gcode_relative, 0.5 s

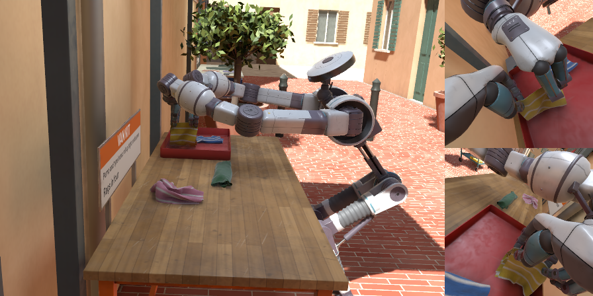R 833 -9 981, 0 5 -100, -1 100 5, 1, tips 21 49 152, 30 70 154, 6 70 153. L 935 -8 980, 1 -5 -100, 0 100 -5, 0, tips 23 -49 152, 30 -70 154, 6 -69 154. Base. Camera 692 2260 1459, 0 -97 -26, -100 -1 4

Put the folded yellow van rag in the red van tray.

T1 G91 G1 X-0.3 Y28.7 Z-13.1 A0.0 B0.0 C0.0 S0.0
T2 G91 G1 X-0.6 Y28.9 Z-12.1 A0.0 B0.0 C0.0 S0.4
